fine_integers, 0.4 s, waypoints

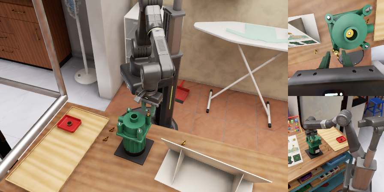R 231 515 247, 0 0 -100, 63 -78 0, 34. Base. Camera 552 1203 1037, -29 -68 -67, -92 38 2
23061,51497,24712,-29595,-10514,48,3400,0,0,0

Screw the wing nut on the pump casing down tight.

23038,51512,23508,-29580,-10507,38,3400,0,-7,-1
